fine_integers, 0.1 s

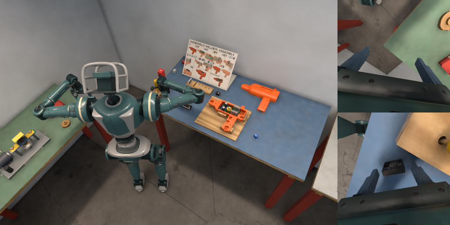R 348 -235 46, -1 0 -100, 98 22 -1, 74. L 299 386 154, 1 0 -100, 1 100 0, 110. Base. Camera -830 -514 1471, 59 14 -80, 7 -99 -12
34838,-23547,4553,-19657,-24462,71,7445,29923,38646,15408,140,31321,-18,11000,0,0,0

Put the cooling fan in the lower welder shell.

34837,-23542,4581,-19658,-24461,64,3445,29927,38643,15407,141,31322,-17,11000,1,-4,0
